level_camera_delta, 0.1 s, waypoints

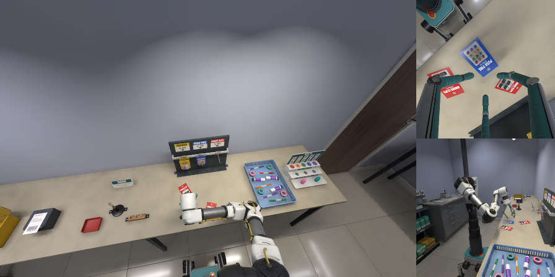R -112 1020 369, -4 96 28, -51 -27 82, 64, tips 0 -39 199, 33 19 199, -34 19 199. Base. Camera 1100, 0 72 69, 100 0 0

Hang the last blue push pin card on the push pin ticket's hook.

R486518446467543502499t500500500i500499500m500500500 B500500500
